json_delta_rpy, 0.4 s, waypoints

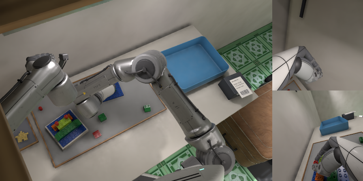R 668 -117 89, 79 -20 -58, -25 -97 0, 3, tips 16 36 134, 17 62 135, 7 48 68, -11 47 60. L 697 84 378, 63 -53 -57, -64 -77 0, 0, tips 17 -43 133, 19 -56 136, 7 -47 74, -11 -45 66. Camera 160 162 1065, 33 -35 -88, -56 -82 12

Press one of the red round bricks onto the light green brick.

{"right": {"position": {"x": -2.0, "y": 0.8, "z": -8.5}, "grip": 0.00, "thumb": {"thumb_x": 0.0, "thumb_y": 18.1, "thumb_z": -6.0}, "index": {"index_x": 2.9, "index_y": -17.5, "index_z": -6.9}, "middle": {"middle_x": -0.1, "middle_y": 0.0, "middle_z": -0.1}, "ring": {"ring_x": 0.0, "ring_y": 0.1, "ring_z": 0.0}}, "left": {"position": {"x": 0.4, "y": 0.2, "z": -0.3}, "rotation": {"roll": 0.1, "pitch": 0.0, "yaw": 0.0}, "thumb": {"thumb_x": 1.0, "thumb_y": -2.8, "thumb_z": -0.9}, "index": {"index_x": 0.3, "index_y": 3.8, "index_z": -1.2}, "middle": {"middle_x": 0.0, "middle_y": 0.0, "middle_z": 0.3}, "ring": {"ring_x": 0.0, "ring_y": 0.6, "ring_z": 0.6}}}
